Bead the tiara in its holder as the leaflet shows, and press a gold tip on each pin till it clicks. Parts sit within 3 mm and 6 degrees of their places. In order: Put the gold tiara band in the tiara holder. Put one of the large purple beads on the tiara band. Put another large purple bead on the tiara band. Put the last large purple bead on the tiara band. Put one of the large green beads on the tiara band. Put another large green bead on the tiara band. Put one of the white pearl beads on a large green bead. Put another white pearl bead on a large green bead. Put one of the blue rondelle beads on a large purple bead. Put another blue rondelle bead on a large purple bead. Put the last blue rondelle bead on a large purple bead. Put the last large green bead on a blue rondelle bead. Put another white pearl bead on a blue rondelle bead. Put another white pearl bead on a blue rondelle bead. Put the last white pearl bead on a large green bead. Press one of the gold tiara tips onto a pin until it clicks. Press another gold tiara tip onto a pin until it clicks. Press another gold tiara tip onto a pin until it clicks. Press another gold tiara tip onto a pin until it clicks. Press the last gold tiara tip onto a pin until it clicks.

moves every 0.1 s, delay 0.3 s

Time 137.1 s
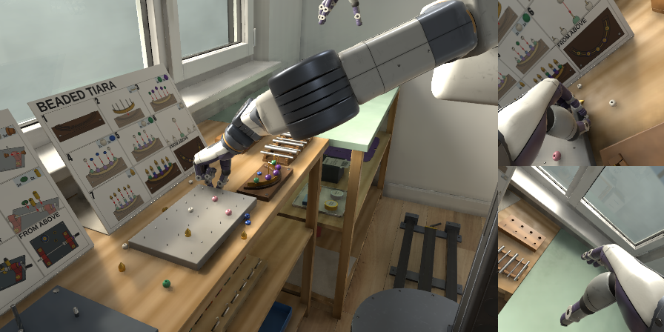C526 R569531564500600500411500545096t515488623i521606624m504606625r487607622l472604602e661503593 L475616457495600498591504458001t516466624i516445625m506456570r490459562l479461556e519536372

hold
L500500501
L501500503
L502500505
L503500506
L503500505
hold
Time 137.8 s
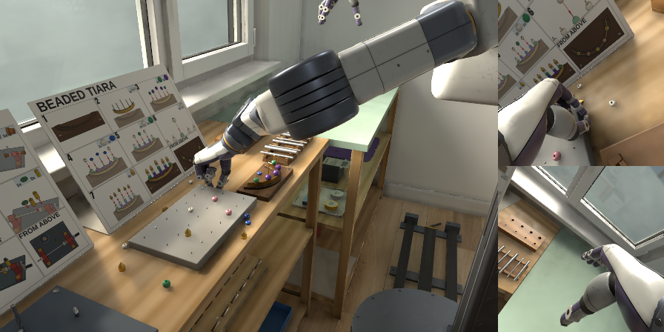C526 R568531564500600500411500545096t515488623i521606624m504606625r487607622l472604602e661503593 L475615457495600498591504458001t515466624i516445625m506456570r490459561l479461556e518536373

hold
hold
L501500504
L502500507
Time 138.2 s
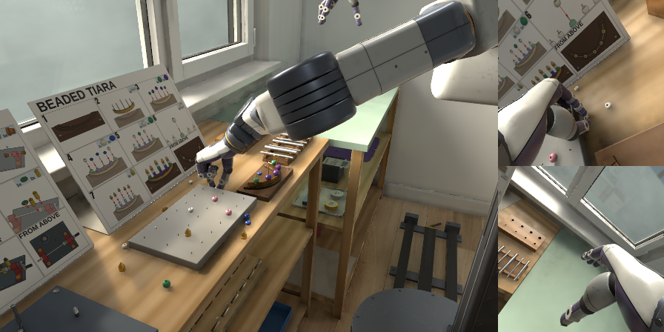C526 R568531564500600500411500545096t515488623i521606624m504606625r487607622l472604602e661503593 L476615459495600498591504458001t515466624i516445625m506456570r490459561l479461556e518536374

L503500509
L503500508
L504500509
L503500508
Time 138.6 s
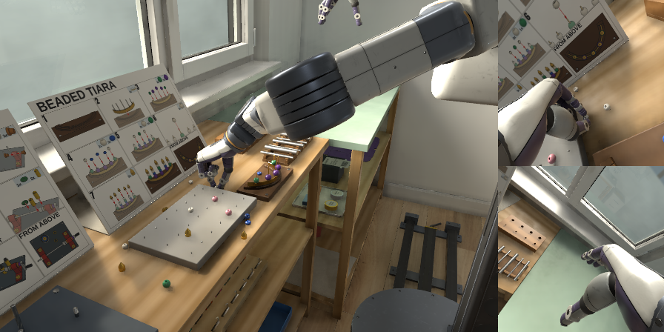C526 R568531564500600500411500545096t515488623i521606624m504606625r487607622l472604602e661503593 L477615460495600498591504458001t515466624i516445625m506456570r490459561l479461556e518537375

L502500505t500499500i500501500
Lt500501500i500499500
Lt500503500i500497500
Lt500505500i499495500
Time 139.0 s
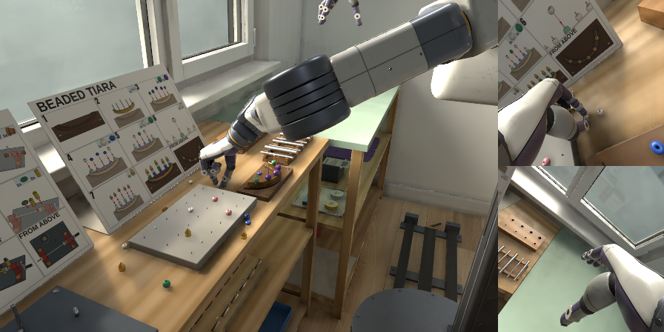C526 R568531564500600500411500545096t515488623i521606624m504606625r487607622l472604602e661503593 L478615464495600498591504458001t515466624i516445625m506456570r490459561l479461556e517538377

hold
Lt500501500i499495500m500500502r500500502l500500502
Lr500501503
Lm500500502
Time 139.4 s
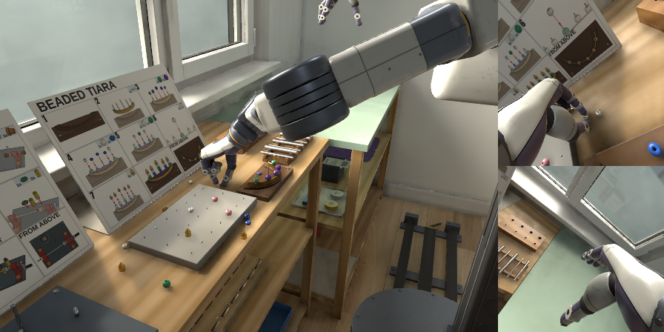C526 R568531564500600500411500545096t515488623i521606624m504606625r487607622l472604602e661503593 L478615464494600498591504458004t515469624i516442625m506456570r490459561l479461556e517538377

Lm500500502l500500501
Li500499500r500500501
hold
hold
